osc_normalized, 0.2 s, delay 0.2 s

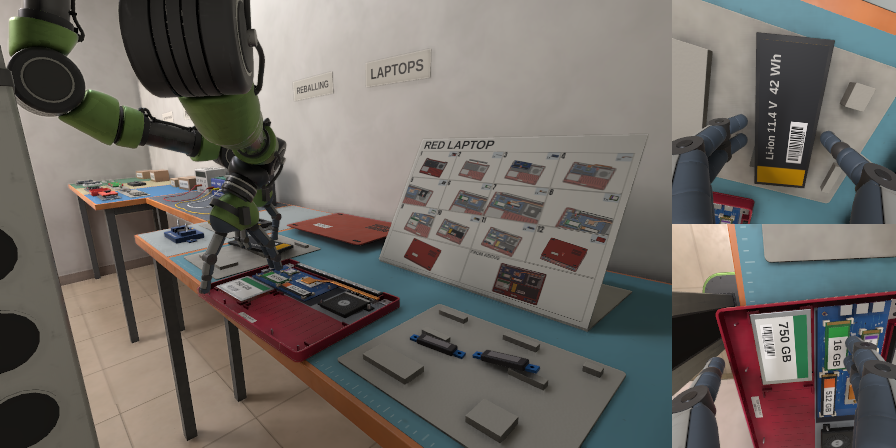R 214 28 839, 2 0 -100, 100 4 1, 126, tips 0 -75 145, 12 74 147, -12 74 147. L 370 240 832, -3 0 -100, 98 19 -2, 79, tips 0 49 146, 12 -47 147, -12 -48 147. Base. Camera -71 -600 1089, 62 75 -24, 76 -65 -5

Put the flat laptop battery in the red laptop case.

[0.000, 0.000, 0.000, 0.000, 0.000, 0.000, -1.00, 0.000, 0.000, 0.000, 0.000, 0.000, 0.000, 0.000, 0.000, 0.000, -0.001, -0.001, -0.006, 0.000, 0.000, 0.000, -0.26, 0.000, 0.000, 0.000, 0.000, 0.000, 0.000, 0.000, 0.000, 0.000, 0.000, 0.000, 0.000]
